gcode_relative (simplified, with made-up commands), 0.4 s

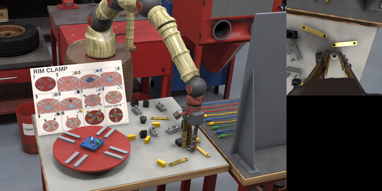R 741 179 27, 0 0 -100, 99 12 0, 33. Base. Camera 2006 -618 1041, -81 36 -47, 39 92 4

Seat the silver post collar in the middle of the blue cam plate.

G91 G1 X0.0 Y0.0 Z0.0 A0.0 B0.0 C0.0 S12.7
